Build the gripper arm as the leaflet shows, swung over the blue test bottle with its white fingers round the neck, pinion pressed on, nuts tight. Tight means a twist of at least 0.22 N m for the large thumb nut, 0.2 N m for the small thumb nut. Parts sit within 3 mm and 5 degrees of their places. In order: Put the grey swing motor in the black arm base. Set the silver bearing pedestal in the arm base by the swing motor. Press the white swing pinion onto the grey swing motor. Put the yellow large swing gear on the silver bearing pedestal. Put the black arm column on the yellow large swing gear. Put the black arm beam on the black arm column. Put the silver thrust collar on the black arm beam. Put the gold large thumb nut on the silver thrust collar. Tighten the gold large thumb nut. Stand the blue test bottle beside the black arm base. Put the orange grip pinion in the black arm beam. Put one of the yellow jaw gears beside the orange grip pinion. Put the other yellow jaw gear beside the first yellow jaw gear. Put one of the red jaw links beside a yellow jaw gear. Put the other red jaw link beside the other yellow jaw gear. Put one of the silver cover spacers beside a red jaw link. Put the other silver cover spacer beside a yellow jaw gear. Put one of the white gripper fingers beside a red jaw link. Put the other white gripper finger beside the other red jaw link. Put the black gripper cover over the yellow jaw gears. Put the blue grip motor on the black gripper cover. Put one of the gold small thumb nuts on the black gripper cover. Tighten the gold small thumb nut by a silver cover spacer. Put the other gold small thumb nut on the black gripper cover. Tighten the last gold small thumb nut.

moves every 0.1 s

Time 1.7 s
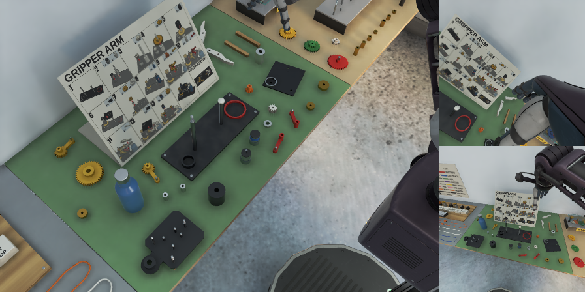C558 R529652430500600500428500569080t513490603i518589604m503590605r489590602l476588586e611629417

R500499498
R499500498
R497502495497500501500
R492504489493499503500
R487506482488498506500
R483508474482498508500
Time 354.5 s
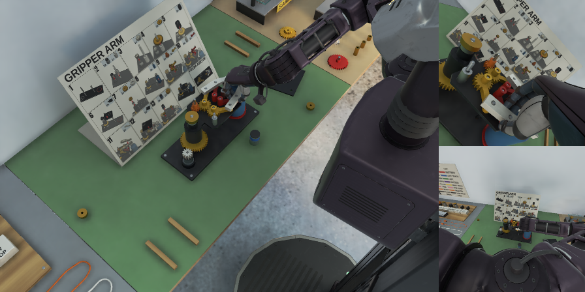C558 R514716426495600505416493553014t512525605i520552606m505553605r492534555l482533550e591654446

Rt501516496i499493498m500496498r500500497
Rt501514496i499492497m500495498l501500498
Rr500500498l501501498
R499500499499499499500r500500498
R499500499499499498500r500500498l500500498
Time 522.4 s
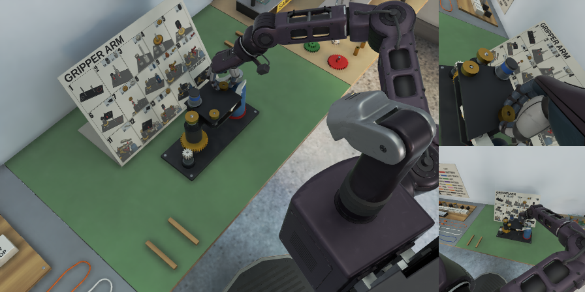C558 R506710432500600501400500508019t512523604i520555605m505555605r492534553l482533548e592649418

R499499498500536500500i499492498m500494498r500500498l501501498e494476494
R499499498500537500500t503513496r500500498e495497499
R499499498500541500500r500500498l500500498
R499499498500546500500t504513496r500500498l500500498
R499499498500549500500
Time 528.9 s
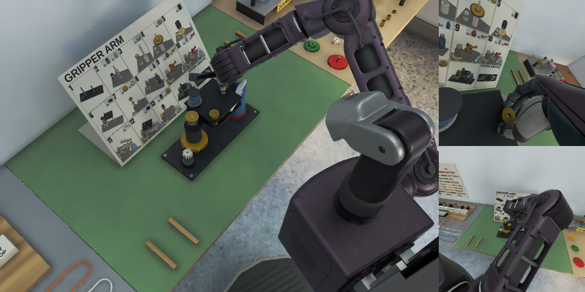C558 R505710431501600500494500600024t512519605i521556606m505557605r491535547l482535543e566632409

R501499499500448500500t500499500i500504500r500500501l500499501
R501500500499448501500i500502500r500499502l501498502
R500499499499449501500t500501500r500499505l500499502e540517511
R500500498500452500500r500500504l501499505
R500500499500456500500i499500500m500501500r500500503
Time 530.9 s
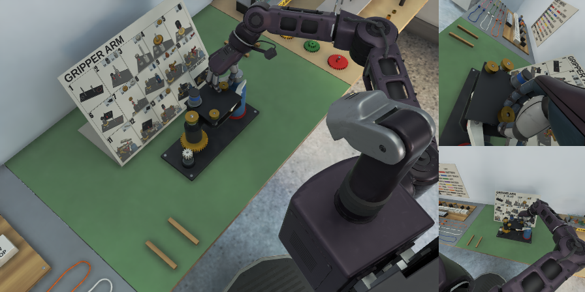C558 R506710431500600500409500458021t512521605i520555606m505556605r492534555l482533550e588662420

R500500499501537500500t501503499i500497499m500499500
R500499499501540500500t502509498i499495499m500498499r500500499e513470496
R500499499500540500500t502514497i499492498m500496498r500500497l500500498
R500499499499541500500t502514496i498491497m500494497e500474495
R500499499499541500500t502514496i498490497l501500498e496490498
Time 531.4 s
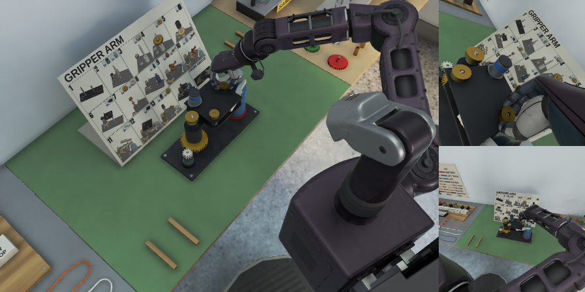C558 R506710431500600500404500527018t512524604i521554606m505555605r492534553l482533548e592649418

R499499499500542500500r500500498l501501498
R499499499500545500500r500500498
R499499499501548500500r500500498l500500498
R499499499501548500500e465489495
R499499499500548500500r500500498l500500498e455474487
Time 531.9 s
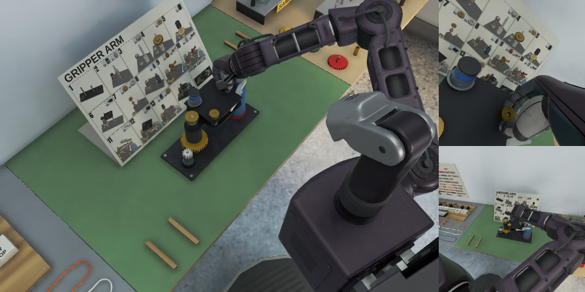C558 R506710431500600500455500589018t512523604i520554606m506554604r492534550l482534545e581646417

R499499498500549500500e447463477
R500499499500547499500e451472476
R500499499500542499500t504514496r500501498l500501499e457484478
R500499499500533500500e466488480
R499498499500518500500
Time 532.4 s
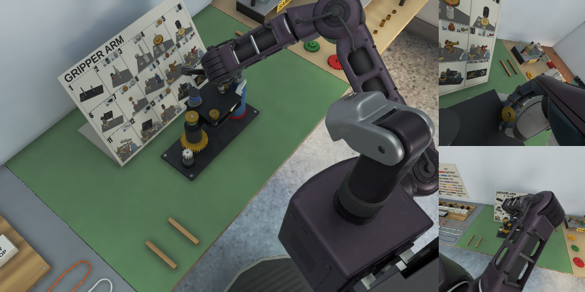C558 R506710431500600500531500595018t512523604i520554606m505554604r492535548l482535544e558634407

hold
hold
R500499499501496500500t503513497i499492498m500495499r500501500l500500499
R500499499501491500500t501506499i499497499m500498499
R500499499500481500500t500499500i500501500m500501500r500499500l500500501
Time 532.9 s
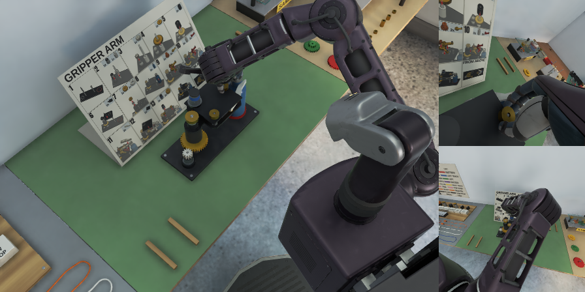C558 R506710431500600500530500596019t512522605i520554606m505554605r492535547l482535543e558633406

R499499499500472500500t499498500i500503500m500503500r500499500l500500501
R499499499500461500500t500497500i500503500m500504500
R500500498499451500500i500503500e547513521
R501499498499447500500m500501500
R501500500500447501500i500502500r500500502l501499502
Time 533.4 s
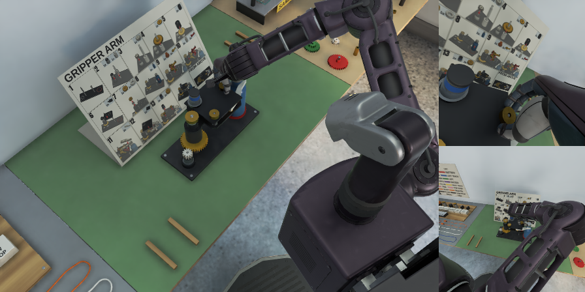C558 R506710431501600500457501590026t512519605i520558606m505558605r492534548l481535544e577636413

R500500499500450501500r500499505e540519511
R500500498500452500500t501500500m500501501l500499502
R500500499500455500500l501498503
R499499500500459501500m500501500r500500502e516526508
R499499500499462502500r500500502e515544511
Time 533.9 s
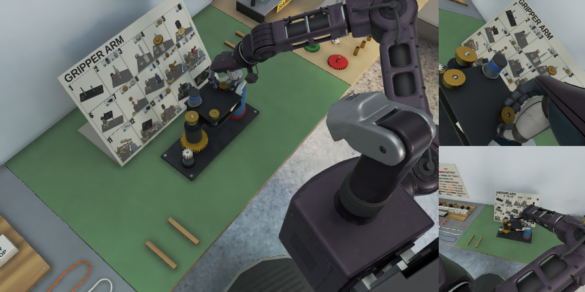C558 R505710431501600501404501527027t513519605i520559606m505559605r492533553l483532547e591645417

R501500500499458501500l500500501e506552510
R501501499500454500500r500500502l500500501
R500500499500455500500
R499500498500460501500l500500501
R499500498500473501500
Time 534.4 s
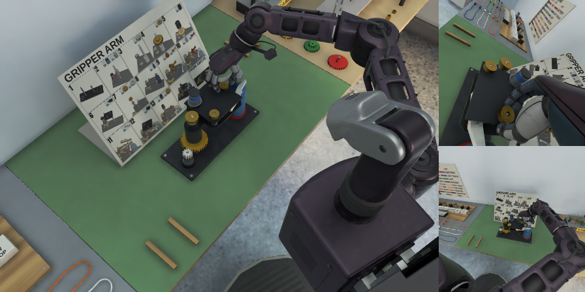C558 R506710431500600500412500452027t513519605i520559606m505559605r492533555l482532549e586664420

R499500498501489500500e491497499
Rl500501501
hold
R500499499500500500500t500503500i500496500m500498500
R500499500500502500500t500506500i500494500m500495500
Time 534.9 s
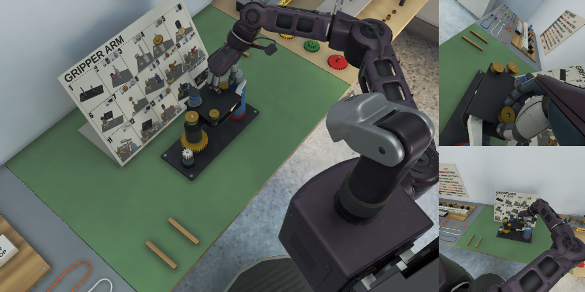C558 R506710431499600500418500443026t513520605i520558606m505559605r492533555l482533550e584663420

R500500499500505500500i500493500
R500500499500510500500t500500499i500497499m500495500
R500500499500516500500t500503499i499496499m500499500
R500500499501526499500t501509498i499495499m500497499r500501499l500500499
R500499499501535499500t502515497i499493498m499496498r500500497l500500498
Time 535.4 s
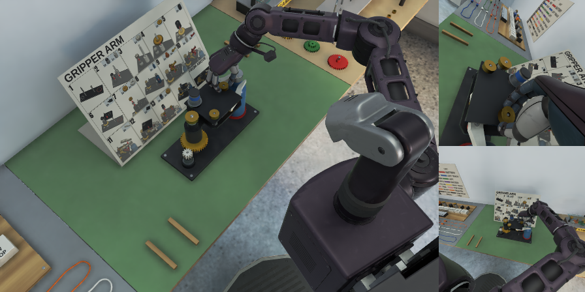C558 R506710431500600501406500466020t512522604i521555606m506556605r492534555l482533550e589661420

R500499499500539500500t502515496i498492497m499494497e515474497
R499499499500540501500i498491497m500493497l501500498
R499499499500540501500r500500498l501500498
R499499499500540500500m500494498r500500498e497485497
R499499499500541500500r500500498l500500498
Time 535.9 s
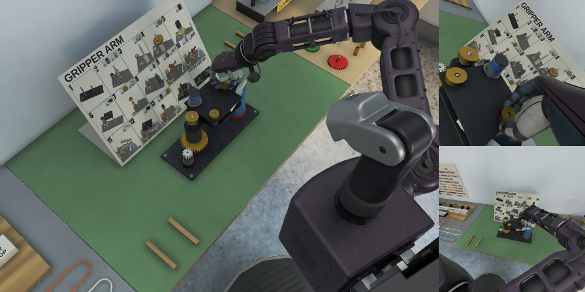C558 R506710431501600501407500537018t512524604i521554605m505555605r492533552l483533547e592649418

R499499499500544500500
R499499499500547500500t503514496r500500498l500500498
R499499499500549500500e467490496
R499499499500549500500e458480490
R499499499500549500500r499501499l500501499e450469481
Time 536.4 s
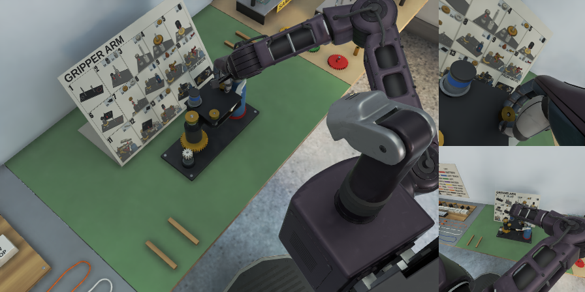C558 R506710431500600500466501594018t512523604i520554605m505555605r492533549l482533545e578644416

R499499499501548500500e448469475
R500499499501543499500e455480477
R500499499500535499500t504514496r500501499l500501499e465490482
R500499499500522500500
R500499499500509500500
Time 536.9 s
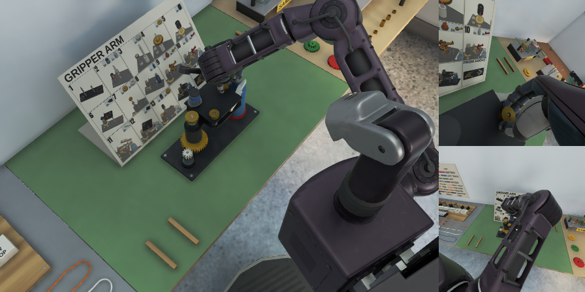C558 R506710431500600500534500594018t512523604i520554605m505555605r492535548l482535543e558634407

hold
hold
R499499499500496500500t502508498i499495499m500497499
R499499499500491500500t500501500i500499500m500499500
R500499499500482500500t500498500i500502500m500502500
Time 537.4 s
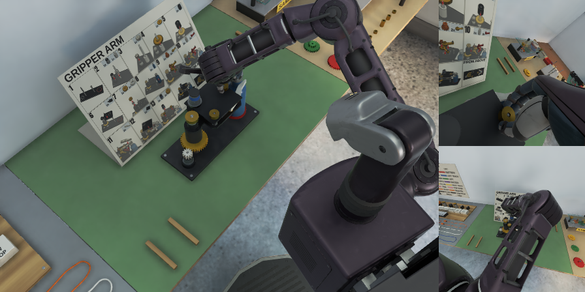C558 R506710431500600500529500596019t513522605i521555606m505555605r492535548l482535543e559634407

R500499499500472500500t500496500i500504500m500504500e520493505
R499499499500460500500
R500499499500452500500m500502500e545510518
R501500499500447500500t500500499i500502500r500500502l500500501e553522522
R501500500500447501500t500501500r500499505l501498503
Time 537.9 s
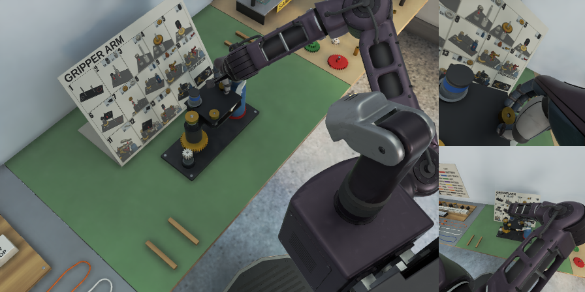C558 R506710431501600500456500590027t512519604i521559606m505558605r492535548l482535543e577637414

R500500499500451501500l500498504
R500500498499454500500m500501500l500499502
R500500498499457500500r500500502l500500501
R499499500500460501500r500500502l500500501e517520506
R499499500500462502500e515539510
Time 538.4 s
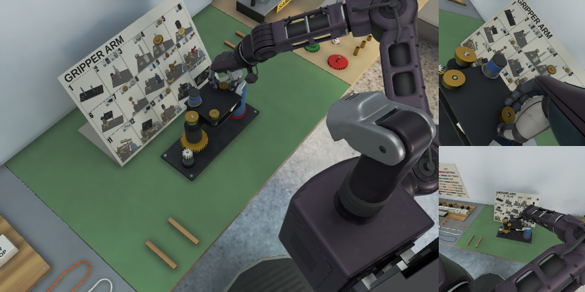C558 R506710431501600501404501528027t513520605i521560606m505559605r492534553l482533547e590644417

R500500500500459501500r500500502l500500501e508553511
R501500500500454500500l500500501
R500500499500455500500l500500501
R499500498500459501500l500500501
R499500498500471501500l501500502e478505500
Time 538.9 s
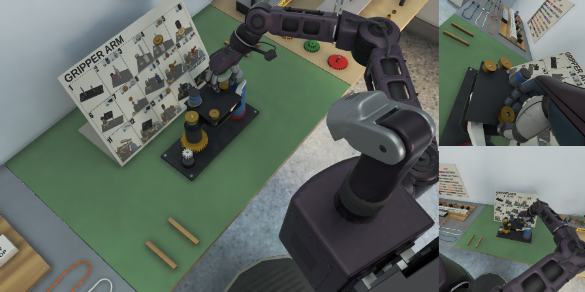C558 R506710431500600500412500453027t513520605i521560606m505559605r492534555l482533549e586663420

R499499498500487500500
hold
hold
Rt500501500i499497500m500499500
R500500499501503500500t500505500i499493500m500495500
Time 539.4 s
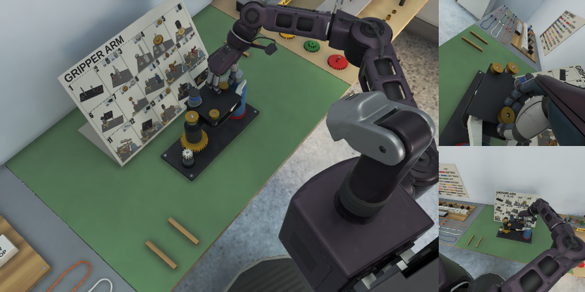C558 R506710431499600500418499443026t513520605i520559606m505559605r492534555l482533550e584663420

R500500499501506500500
R500500499500512500500t500505500i500493500m500495500
R500500499500519500500t500499500i500499499
R500500499500528500500t501506498i499495498m500498499l500500499
R500500500500536500500t502512497i499493498m500496498r500500498l500500498
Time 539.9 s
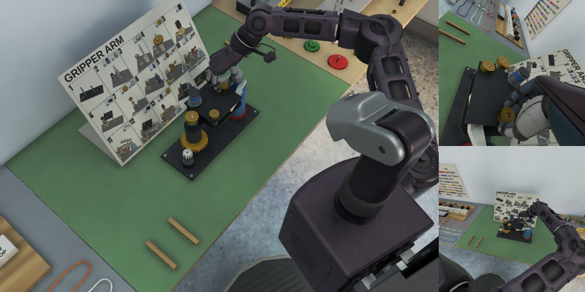C558 R506710431500600500405500470021t512521605i520555606m505555606r492534555l482533550e590660420

R500499499500539500500t503516496i499491498m500494498
R500499499500540500500m500494498r500500497l500500498e505465494
R499499498500539500500t503513496l501500498e497469494
R499499498500539500500i498491497r500500498e495486497
R499499498500539500500r500500498l501500498
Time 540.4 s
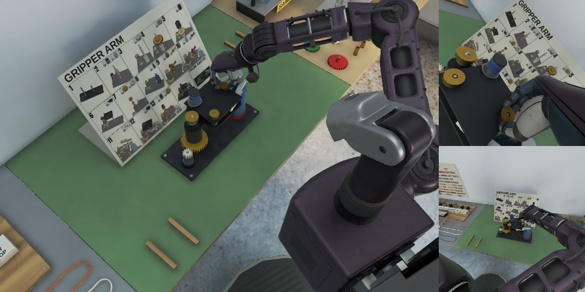C558 R506710431500600500408500539018t511523604i521554606m505555605r492534552l483533547e592647418

R499499499500543500500
R499499498500547500500r500500498l500500498
R499499498500549500500e465490495
R499499498500549499500t504514497r500500498l500500498e457482490
R499499498500549499500e450472481
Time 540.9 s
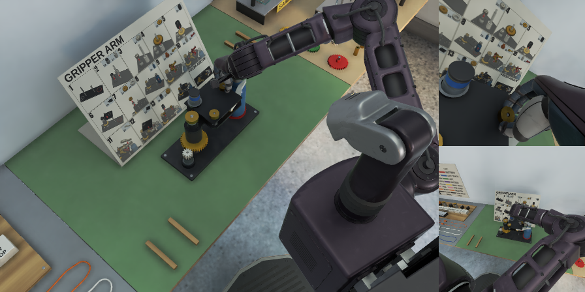C558 R506710431500600500468500595018t511523604i521554606m505554605r492533550l482533545e577642416

R499499498500548499500e447470474
R499499499500543499500t505514496r500501499l500501499e455482477
R499499499500535499500e464491481
R499499499500521499500
hold
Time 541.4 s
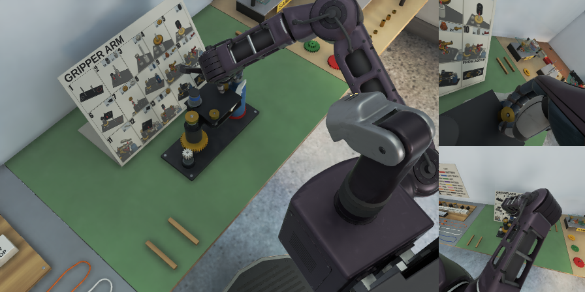C558 R506710431500600500534500594019t512522605i520554605m505554605r492534548l482534543e557633406

Rm500496498r499501499l500501500
hold
Rt504511497i499494498m500497498
R499499498500497500500t501504500i500498500m500499500r501500500
R499499498500492500500t500499500i500501500m500501500r501499501l500499500
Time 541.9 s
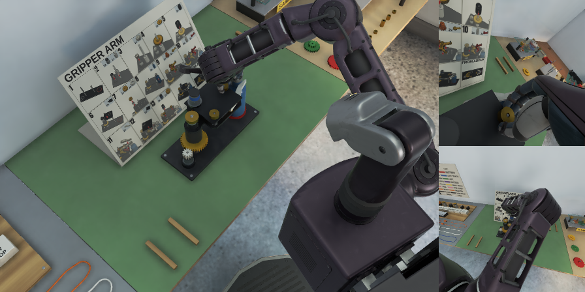C558 R506710431500600500531499595020t512521605i521554606m505554605r492535547l482535543e557633406

R499499499500482500500t500497500i500503500m500503500e511494502
R499499499499472500500t500496500i500504500m500504500
R500500498499460500500i500503500e533501513
R500500498500452500500t500499500i500503500r500500502l500500501e547517523
R500500499500448500500t501501500l500499503
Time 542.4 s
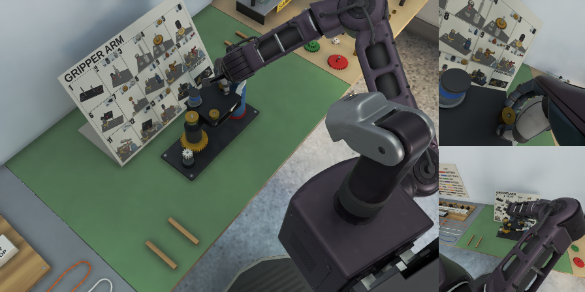C558 R505710431501600500466500594028t512518605i521559606m505558605r492534549l482534544e572634411

R501499499500448501500r499500504e547520516
R500499498500449501500l501499505
R500500499500453500500t500501500
R499500499500457500500m500501501r500500502
R499499500500460501500e517527508
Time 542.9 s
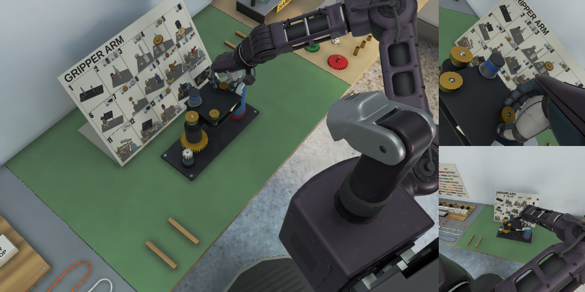C558 R506710431501600501406500534027t512519605i520560606m505559606r492534553l482533549e589641416

R499499500499461501500m500501500r500500502l500500501e516545511
R500500500499458500500r500500502e506553510
R500500499500454500500
R500500499500455501500
R499500498500460501500e475516501
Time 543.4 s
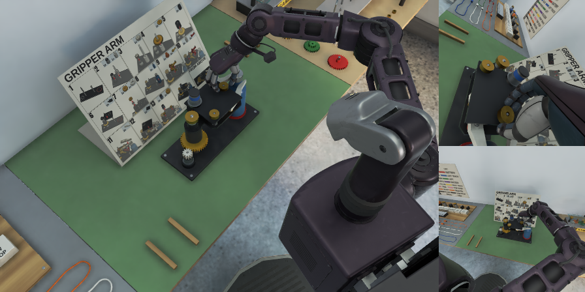C558 R506710431500600500409500458027t512519605i520560606m505559605r492534555l482533550e589662420

R499500498500473501500
R499499498500488500500
hold
hold
R500500499501503500500t500504500i499496500m500498500
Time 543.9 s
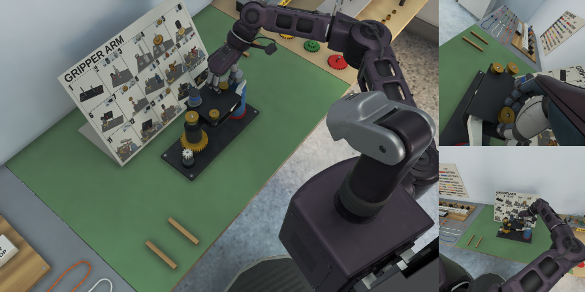C558 R506710431499600500418499443027t512519605i520560606m505559605r492534555l482533550e584664420

R500500499501507500500t500506500i499494500m500495500
R500499499500512500500t500506500i500494500e510492500
R500499499500519500500t500501500i500494500m500495500
R500499499500529500500t501504499i500497499m500499500
R500500499500536500500t502510497i499495498m500498498r500500499l500500499
